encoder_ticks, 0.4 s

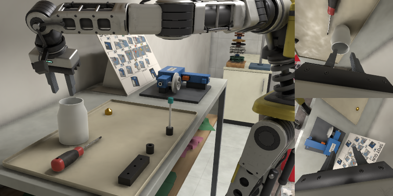R joints 101 23 -72 97 97 -85 -74, 441 20 334, 19 39 -90, 44 79 43, 54. L joints 68 87 -68 51 112 -89 81, 356 639 163, 24 -32 -92, 88 47 7, 40. Torso joints 467. Base. Camera -328 1050 391, 64 -70 -31, -74 -68 1
3192,2306,1226,3146,3155,1076,1204,54,2826,3039,1277,2628,3325,1033,2971,40,467,0,0,2048

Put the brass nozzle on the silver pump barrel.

3192,2306,1226,3146,3155,1076,1204,54,2721,3042,1251,2787,3547,1273,3114,40,467,0,0,2048
